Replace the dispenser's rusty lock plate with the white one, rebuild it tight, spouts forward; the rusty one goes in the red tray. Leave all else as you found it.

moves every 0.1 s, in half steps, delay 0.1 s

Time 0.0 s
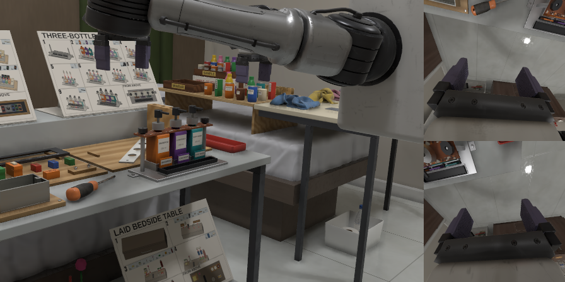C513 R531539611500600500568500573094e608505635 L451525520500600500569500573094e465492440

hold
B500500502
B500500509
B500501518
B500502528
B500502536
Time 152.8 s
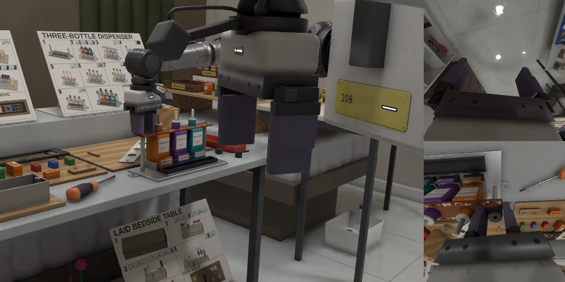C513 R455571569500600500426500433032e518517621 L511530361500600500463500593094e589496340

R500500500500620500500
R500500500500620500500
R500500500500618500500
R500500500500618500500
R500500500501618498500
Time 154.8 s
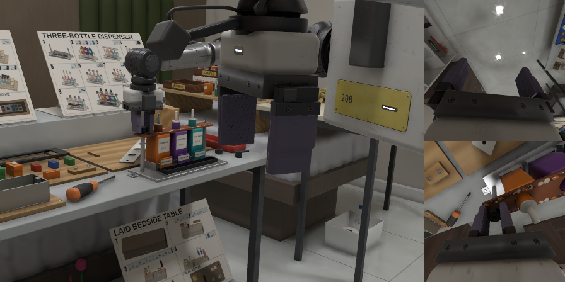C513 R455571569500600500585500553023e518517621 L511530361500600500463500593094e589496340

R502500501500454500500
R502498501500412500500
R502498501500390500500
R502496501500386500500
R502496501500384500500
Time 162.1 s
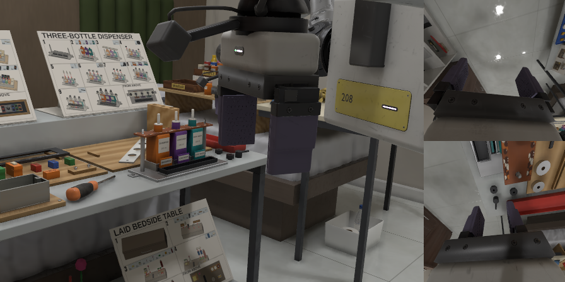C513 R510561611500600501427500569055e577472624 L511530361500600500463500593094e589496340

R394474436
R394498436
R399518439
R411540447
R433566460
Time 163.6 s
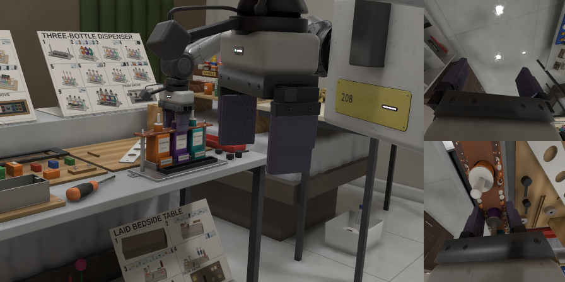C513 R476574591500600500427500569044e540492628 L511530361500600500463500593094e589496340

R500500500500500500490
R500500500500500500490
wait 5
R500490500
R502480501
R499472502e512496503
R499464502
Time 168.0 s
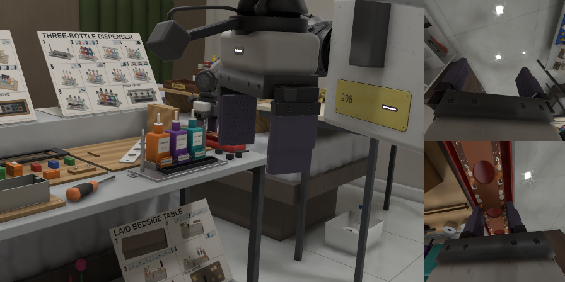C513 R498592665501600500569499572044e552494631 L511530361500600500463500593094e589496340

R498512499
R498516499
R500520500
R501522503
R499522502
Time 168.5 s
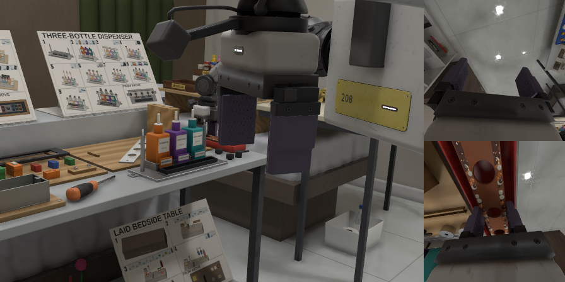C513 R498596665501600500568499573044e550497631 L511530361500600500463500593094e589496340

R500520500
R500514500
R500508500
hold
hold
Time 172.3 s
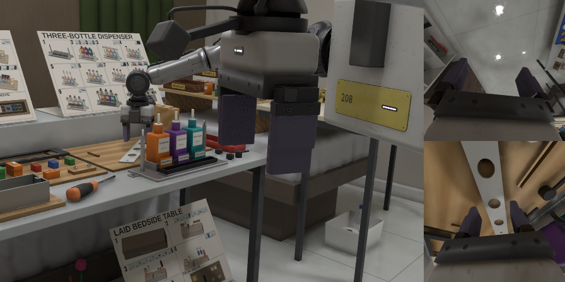C513 R445590620500600500599500490057e521516622 L511530361500600500463500593094e589496340

R501526498506500499500
R499536497
R500532500503498499500
R499520502502500501460
R500508500500500500460
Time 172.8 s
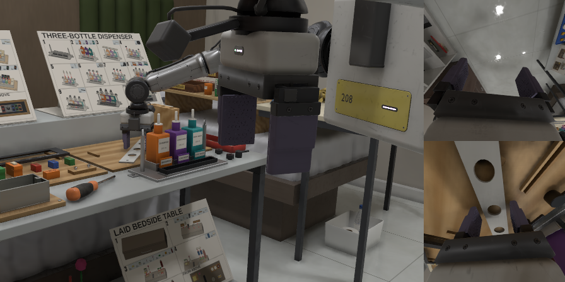C513 R445597620501600503600500490057e520519621 L511530361500600500463500593094e589496340

R500502500500500500460
R500500500
R500500500500500500460
R500500500500500500460
R500500500500500500490
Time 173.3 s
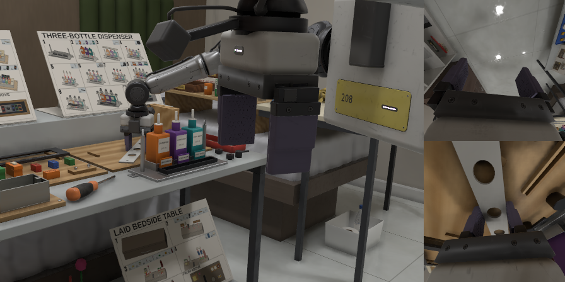C513 R444597620501600503599500490044e520520621 L511530361500600500463500593094e589496340

R500500500500500500490
R500500500500500500490
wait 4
R500490500
R500474500
R500438500497494501500
R499406502497480501500
R498384503498446499500
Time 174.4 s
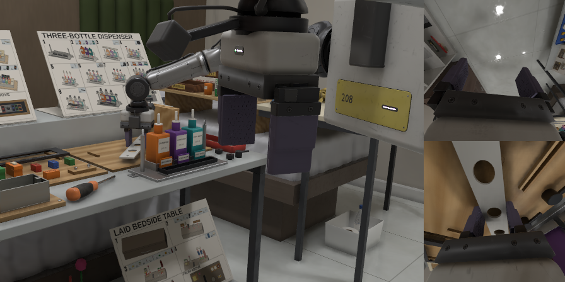C513 R445589619500600502600500493044e522514623 L511530361500600500463500593094e589496340

R500380500497410498500
R500382496497390498500
R503394495498384499500
R515426488498382499500
R528460475498382499500
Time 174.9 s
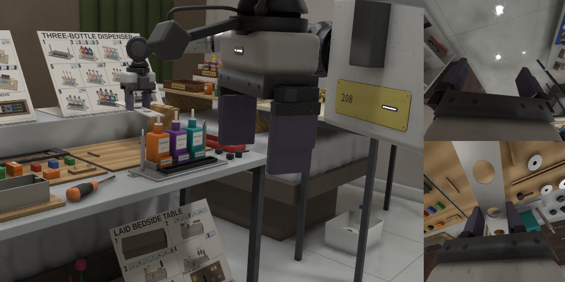C513 R445560619500600501570500571044e527506625 L511530361500600500463500593094e589496340

R548484457498382499500e541468514
R565496442500382500500e545464514
R580498429500384500500
R585500424498386499500
R583500427498394499500
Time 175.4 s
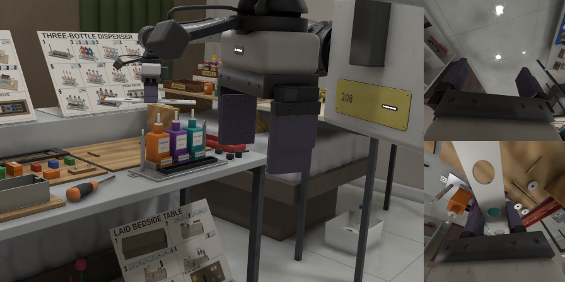C513 R460556605500600501472499596044e539496628 L511530361500600500463500593094e589495340

R574500435498412499500
R555500450498446499500
R536500466
R519500481500496500500
R508502491
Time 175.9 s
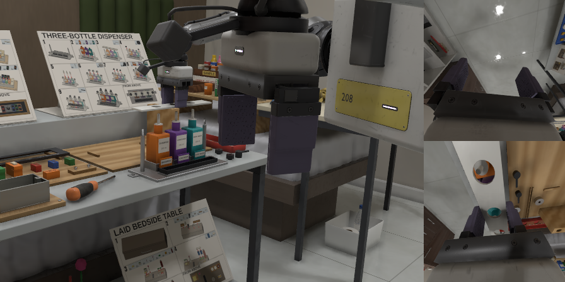C513 R475557592500600500427500569044e546490629 L511530361500600500463500593094e589495340

R502520497
R500536500
R500540500
R500532500
R500518500
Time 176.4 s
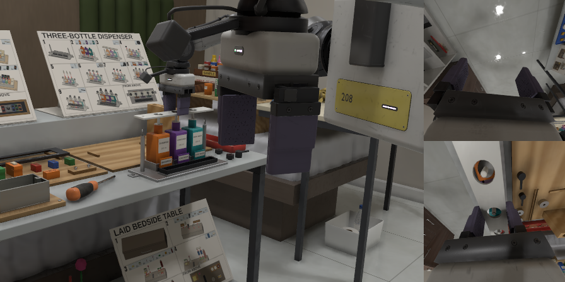C513 R476563591500600500427500568044e544491629 L511530361500600500463500593094e589495340

R499506502
hold
hold
R500500500
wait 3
R500500500
R500504500
R500508500
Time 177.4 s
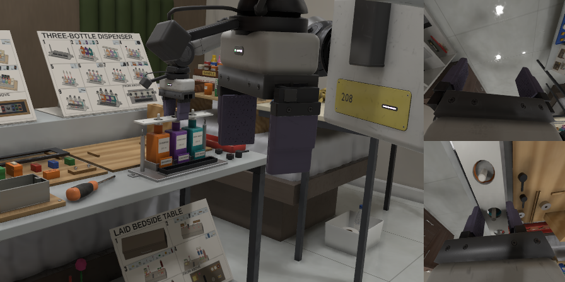C513 R476565591500600500427500568044e543492629 L511530361500600500463500593094e589495340

R500510500
R500510500
R500510500
R500510500
R500508500
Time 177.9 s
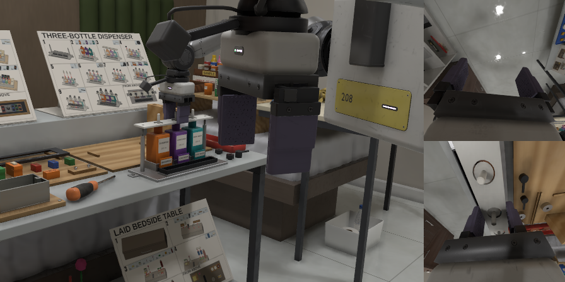C513 R476568591500600500427500568044e543493629 L511530361500600500463500593094e589495340

R500508500
R500510500
R500510500
R500510500
R500510500
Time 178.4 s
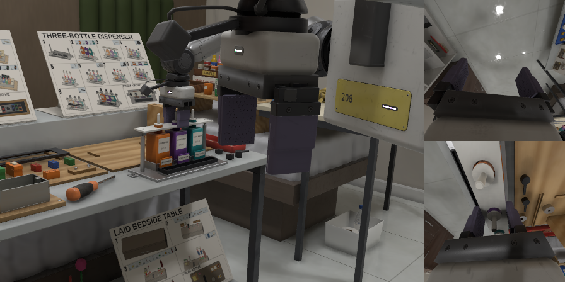C513 R476571591500600500427500568044e542493629 L511530361500600500463500593094e589495340

R500510500
R499508502
R499508502
R500506500
hold
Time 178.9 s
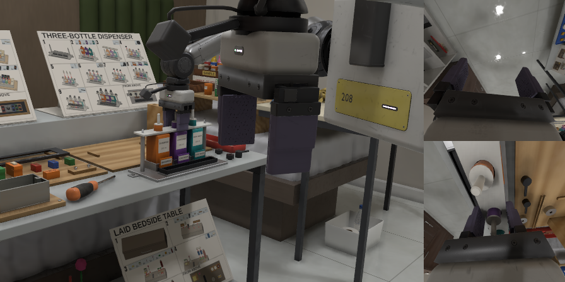C513 R476574591500600500427500569044e541494629 L511530361500600500463500593094e589495340

hold
R498500499500500500510
R498500499500500500508
hold
hold
hold
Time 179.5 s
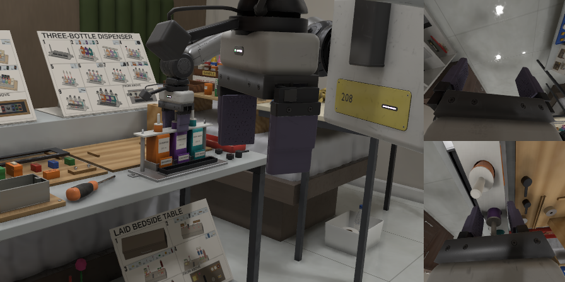C513 R476574591500600500427500568053e540494629 L511530361500600500463500593094e589495340

hold
R500494500
R500484500
R502460501
R503430502e530484505
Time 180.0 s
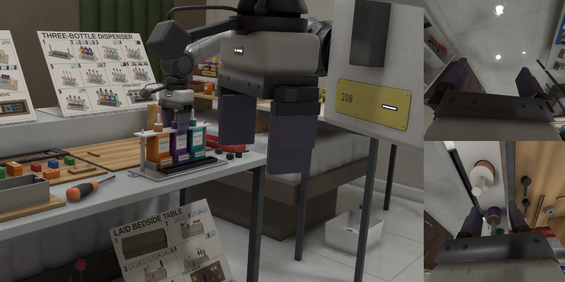C513 R476571591500600500427500568052e542493629 L511530361500600500463500593094e589495340

R515420510500502500483e542476505
R537436521
R560462535
R584486550
R599498560
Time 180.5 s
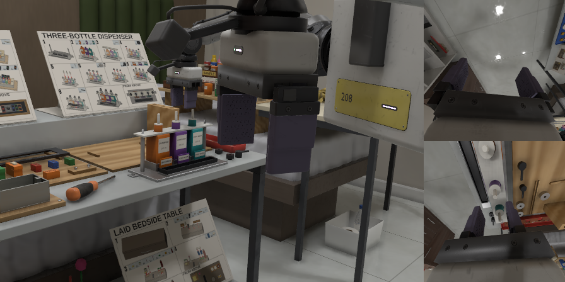C513 R485556597500600500428500569035e558483629 L511530361500600500463500593094e589495340

R604504563e614456484
R603522562e603472482
R599554557500502500500e581486484
R582584546e544502494
R557606533e505522508
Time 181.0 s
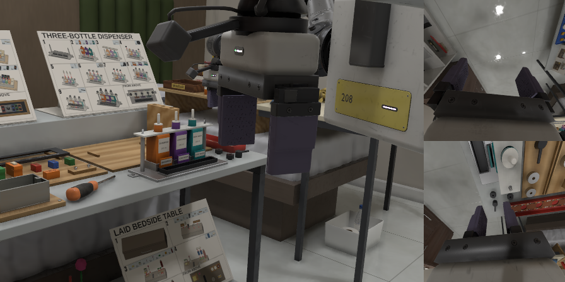C513 R511564612500600500428500570035e581476625 L511530361500600500463500593094e589495340

R531614519e471536517
R512612507e451544521
R503588502e453540518
R500556500
R500528500
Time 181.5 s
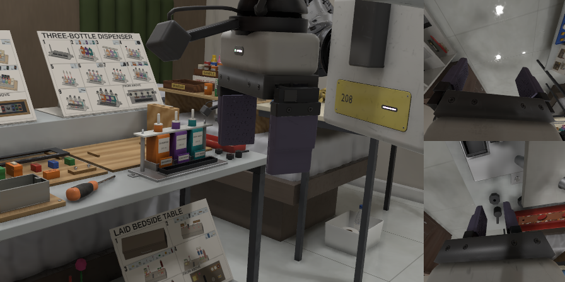C513 R517590616500600500428500570035e572486629 L511530361500600500463500593094e589496340

R500512500
hold
hold
hold
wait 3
R500506500
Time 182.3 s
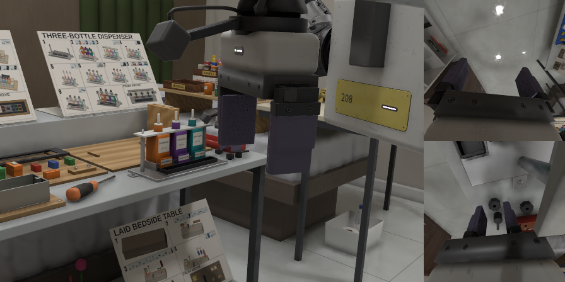C513 R517593616500600500428500570035e571486630 L511530361500600500463500593094e589496340

R500514500
R500526500500502500500
R499534502
R500532500
R500520500500500500465
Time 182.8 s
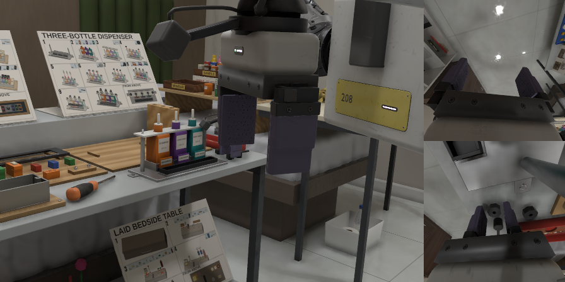C513 R517599616500600500429500570035e566489631 L511530361500600500463500593094e589496340

R500508500
R500502500
hold
hold
hold
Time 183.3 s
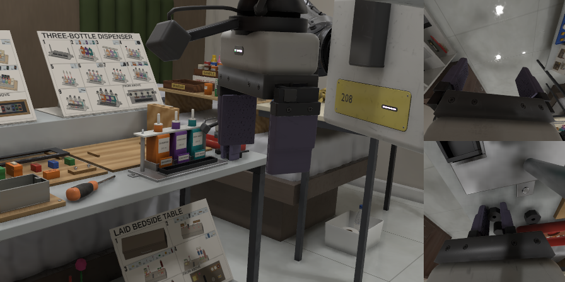C513 R517600616500600500429500570023e566490631 L511530361500600500463500593094e589496340

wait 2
R500490500500494500500
R500474500500484500500
R500442500500458500500e534468491
R497412501500428500500e546452484
R493392496500404500500e552442478
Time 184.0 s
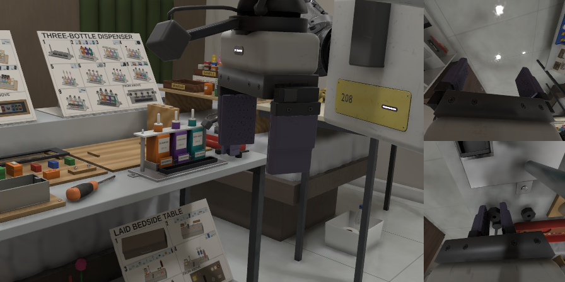C513 R517594616500600500420500560023e569486630 L511530361500600500463500593094e589496340

R482384487500390500500e545446476
R458382469498384499500e524466484
R435384452498384499500e499484494
R419402437500384500500e465506507
R407424430500384500500e436526516
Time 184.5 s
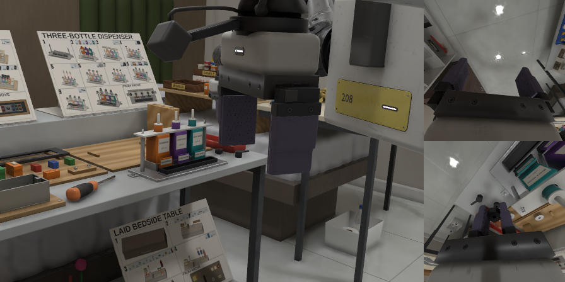C513 R507562609500600500409500459023e575476626 L511530361500600500463500593094e589496340

R402456427500384500500
R400482426498384499500
R401496424498384499500
R403500425499386502500
R405502426499392502500
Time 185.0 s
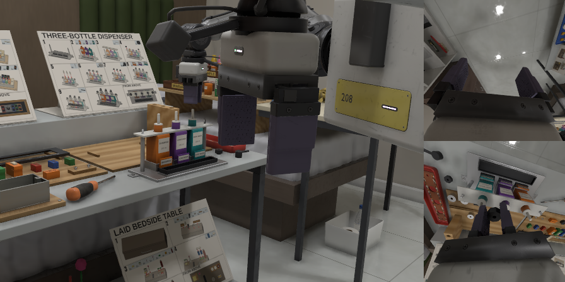C513 R482554590501600500489500401023e548490629 L511530361500600500463500593094e589496340

R405502429500404500500
R407506430500436500500
R415516435499466502500
R436542451
R460562470
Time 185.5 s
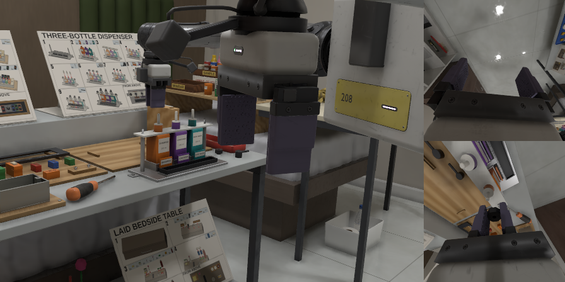C513 R459556572500600499548499412023e521512623 L511530361500600500463500593094e589496340

R481560486502500501500
R495540497
R500518500
R502508501
R500502500
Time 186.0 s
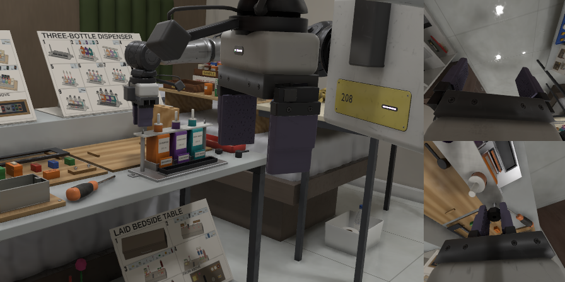C513 R455567569500600500548500413023e518516621 L511530361500600500463500593094e589496340

hold
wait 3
R500502500
R500506500
R500510500
R500512500
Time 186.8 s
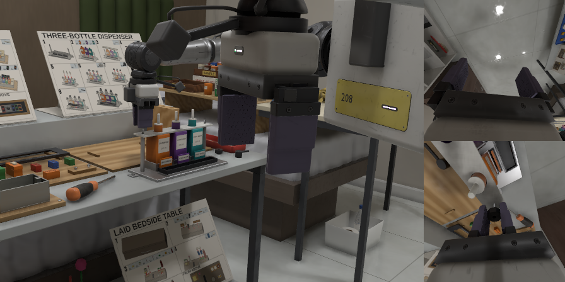C513 R455568569500600500548500412023e518516621 L511530361500600500463500593094e589496340

R500510500
R500506500
R500504500
hold
hold
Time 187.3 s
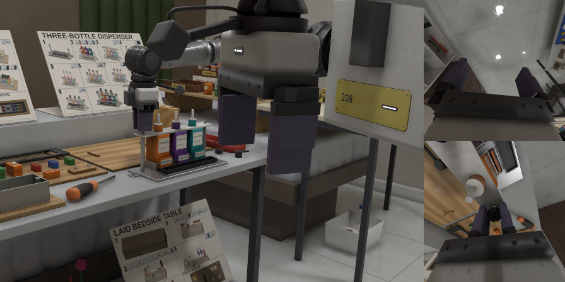C513 R455570569500600500548500412023e518516621 L511530361500600500463500593094e589496340

hold
R500504500
R500510500500508500500
R500508500500550500500
R500502500500594500500
R500502500500618500500
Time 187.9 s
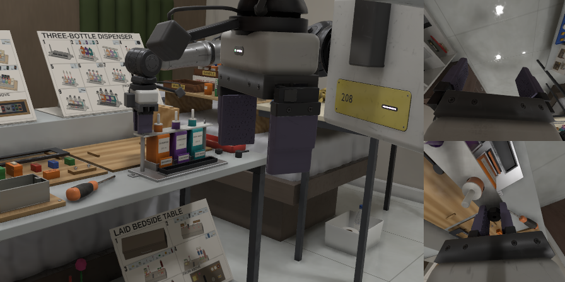C513 R455571569500600500527500404023e518517621 L511530361500600500463500593094e589496340

R500502500500624500500
R500502500500624500500
R500502500500624500500
R500502500500624500500
R500502500500624500500
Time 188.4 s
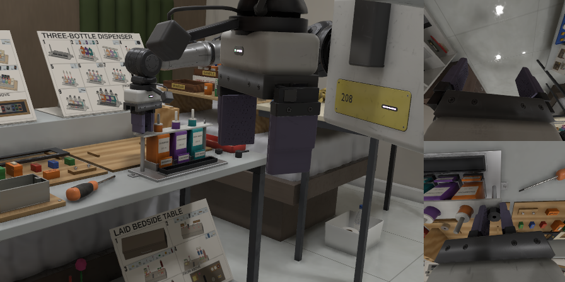C513 R455571569500600500426500432023e518517621 L511530361500600500463500593094e589496340

R500502500500624500500
R500502500500624500500
R500502500500624500500
R500502500500624500500
R500502500500624500500
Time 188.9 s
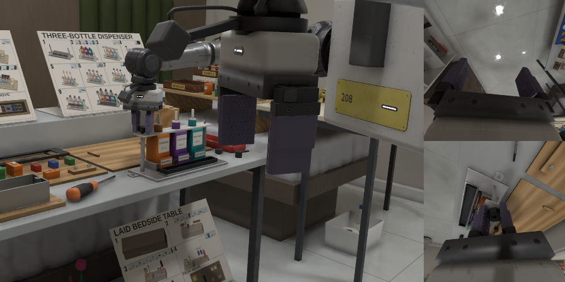C513 R455571569500600500407500536023e518517621 L511530361500600500463500593094e589496340

R502502501500624500500
R502502501500624500500
R502502501500622500500
R500502500500624500500
R500502500500624500500e497496501
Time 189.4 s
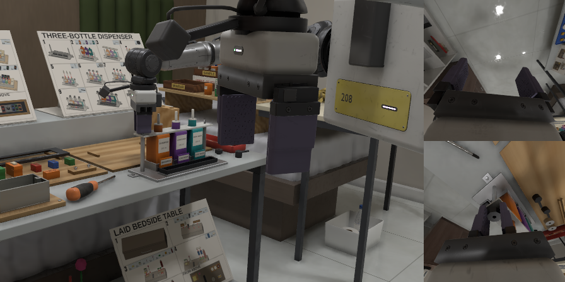C513 R455571569500600500491500600023e518517621 L511530361500600500463500593094e589496340

R500502500500624500500
R500502500500624500500
R500502500500624500500
R500502500500624500500
R500502500500624500500
